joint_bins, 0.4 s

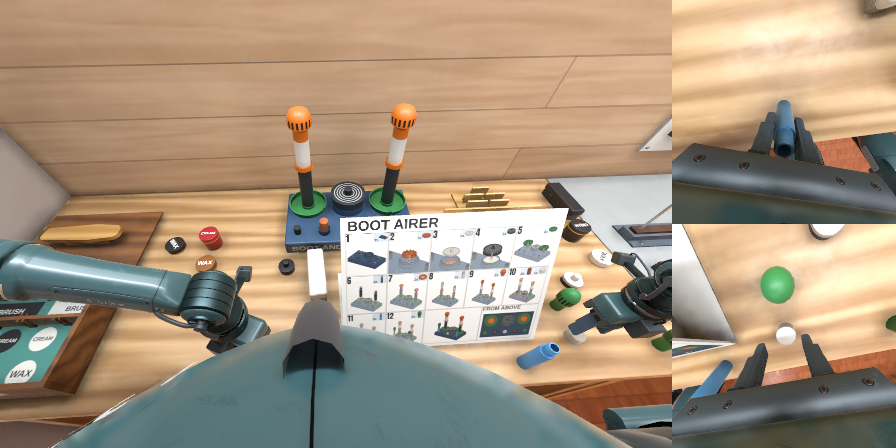R joints 83 96 -121 99 -95 51 5, 270 -539 61, 1 1 -100, -1 -100 -1, 48. L joints 75 44 -118 127 -124 68 70, 278 160 63, 0 1 -100, -39 -92 -1, 25. Torso joints 470. Base. Head -3 49. Camera 107 -5 615, 65 -4 -76, -6 -100 0

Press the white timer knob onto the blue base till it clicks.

122 120 122 120 131 116 127 111 128 128 128 128 128 128 128 52 128 128 128 128 128 128
